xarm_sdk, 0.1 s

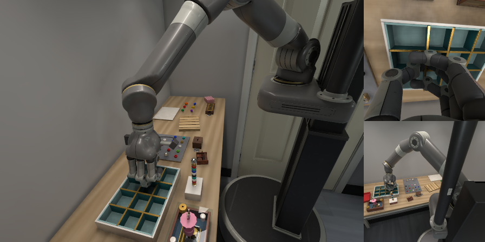R 423 542 50, -3 10 -99, -22 97 10, 0, tips 0 -9 175, 30 -18 148, 0 13 177, -30 -18 147. Camera 121 849 485, 42 -77 -48, -89 -46 -5
arm.set_servo_cartesian([423.4, 542.4, 50.1, 174.2, -0.5, -167.4])
arm.set_gripper_position(0)
arm.move_thumb(0.0, -8.7, 175.1)
arm.move_index(30.3, -18.2, 147.8)
arm.move_middle(0.0, 13.0, 176.8)
arm.move_ring(-30.3, -18.4, 147.3)

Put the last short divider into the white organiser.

arm.set_servo_cartesian([424.4, 542.7, 43.9, 174.2, -0.4, -167.4])
arm.move_thumb(0.0, 2.0, 170.3)
arm.move_index(30.3, -18.0, 148.0)
arm.move_middle(0.0, -0.3, 171.3)
arm.move_ring(-30.3, -18.5, 147.1)
